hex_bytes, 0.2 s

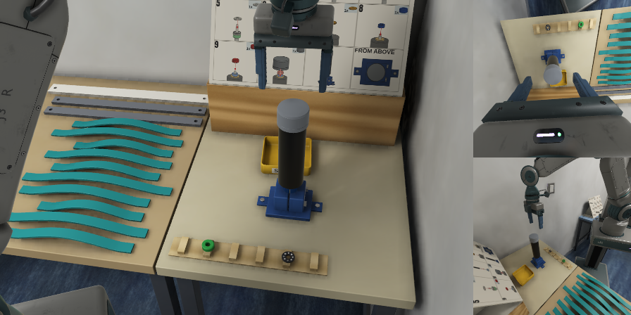R 67 438 644, 1 100 0, -98 1 18, 84. Base. Camera 762, -3 68 73, 100 5 0

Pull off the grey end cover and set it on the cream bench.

7FC8058037F780F8143CD800800800
